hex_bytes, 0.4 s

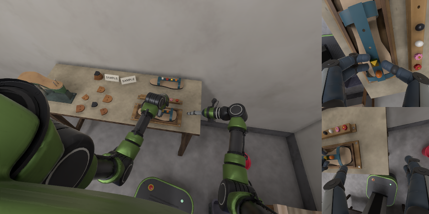R 234 809 419, -21 92 32, 95 26 -15, 126, tips 0 -75 146, 12 74 147, -12 74 147. L 9 863 488, 2 100 3, 51 -3 86, 23, tips 0 21 129, 12 -19 130, -12 -19 131. Camera 922, 0 86 51, 100 0 0

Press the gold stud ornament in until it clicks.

80080080080080080000080080080080080080080080080081C840730800800800D1E800800800800800800800800800
